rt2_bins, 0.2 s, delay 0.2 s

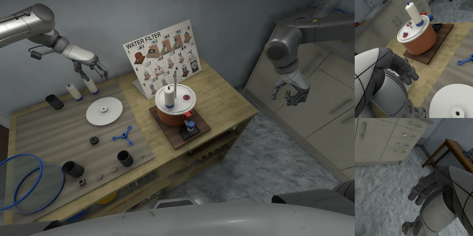R 490 -465 205, 0 0 -100, -51 -86 0, 42, tips 14 22 134, 26 79 135, 7 80 135, -11 44 71. L 683 302 205, -1 0 -100, 6 100 0, 53, tips 13 -16 134, 26 -85 135, 7 -86 135, -11 -43 71. Base. Head -6 56. Camera 127 -7 665, 56 -6 -83, -10 -100 0

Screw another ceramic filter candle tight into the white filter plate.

0 128 128 128 128 128 128 152 128 128 128 128 128 128 128 128 128 128 128 128 144 167 116 129 128 173 123 128 128 128 128 128 128 128 128 128 128 128 128 128 128 128 128 128
